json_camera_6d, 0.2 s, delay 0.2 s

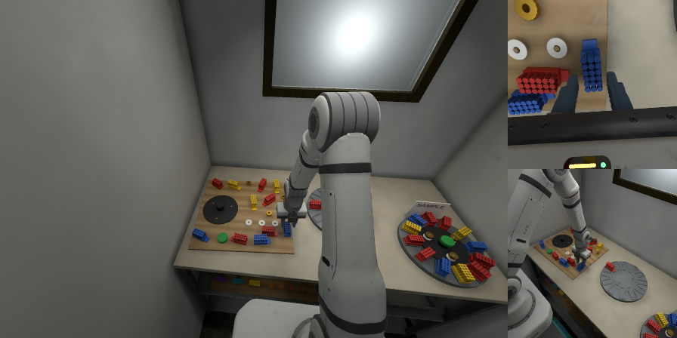R 145 232 836, 0 74 67, 100 -1 0, 37. Base. Camera 807, 0 -74 -67
{"arm": {"position": [0.145, 0.232, 0.836], "rotation": [-0.006, -0.670, 0.742, 1.000, -0.006, 0.003], "gripper": 0.037}, "base": [0.000, 0.000, 0.000]}

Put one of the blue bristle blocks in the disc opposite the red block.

{"arm": {"position": [0.145, 0.251, 0.853], "rotation": [-0.019, -0.676, 0.737, 1.000, -0.015, 0.012], "gripper": 0.019}, "base": [0.000, 0.000, 0.000]}
